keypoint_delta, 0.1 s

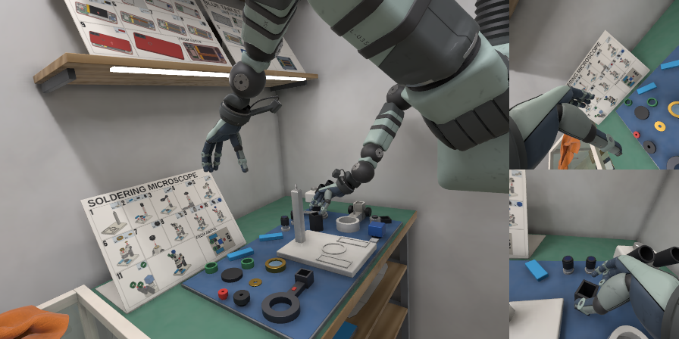R 178 334 950, -61 77 -22, -33 0 94, 32, tips 12 9 105, 13 69 105, 5 37 62, -8 33 56. L -71 102 635, 0 100 0, 76 0 -65, 81, tips 13 10 103, 18 -89 104, 3 -89 105, -11 -90 102. Base. Camera 420, -2 18 98, 99 11 0

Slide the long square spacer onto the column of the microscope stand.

R500517500502499497499499505t500500500i500501500m500500500r499500500 L500500500 B500500500
